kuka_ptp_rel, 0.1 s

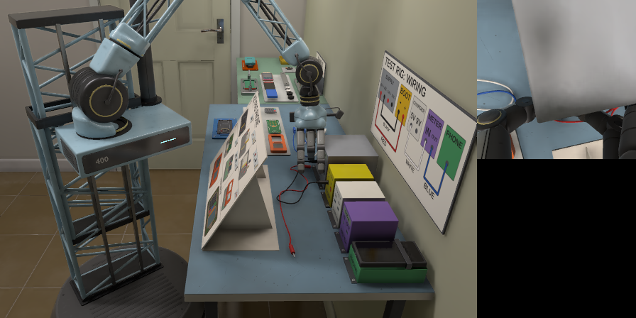R joints -87 39 -33 110 21 33 91, 395 548 50, 17 0 -99, 68 -73 12, 13, tips 0 -20 158, 30 105 171, 0 17 160, -30 107 171. Torso joints 492. Base. Camera 1170 -339 683, -70 53 -49, 60 80 1

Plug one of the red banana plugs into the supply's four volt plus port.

PTP_REL {A1 -0.45, A2 -0.27, A3 -0.22, A4 0.72, A5 -0.21, A6 -0.68, A7 0.09}
GRIP(14.8)
SET_index({index_x 0.0, index_y 8.1, index_z -7.1})
SET_ring({ring_x 0.0, ring_y 1.8, ring_z -1.1})
